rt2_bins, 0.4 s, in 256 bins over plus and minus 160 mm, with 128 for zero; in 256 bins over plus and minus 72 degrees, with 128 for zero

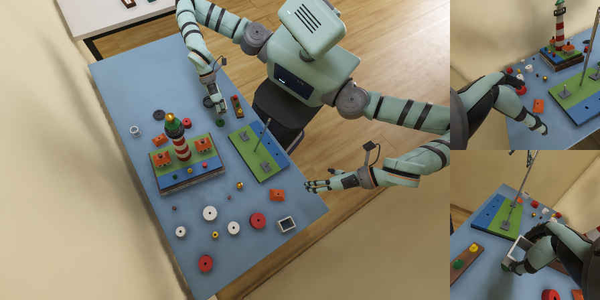R 431 -157 120, -22 15 -96, 59 81 -1, 49, tips 13 7 104, 18 68 105, 3 69 105. L 465 295 201, -13 -41 -90, -96 30 0, 81, tips 13 10 103, 18 -89 104, 3 -90 105. Base. Camera 814 159 819, -32 -23 -92, -66 75 5

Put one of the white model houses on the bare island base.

0 128 204 139 128 129 151 146 128 128 128 128 128 128 128 128 128 128 128 128 128 128 128 0 128 128 128 128 128 128 128 128 128 128 128 128
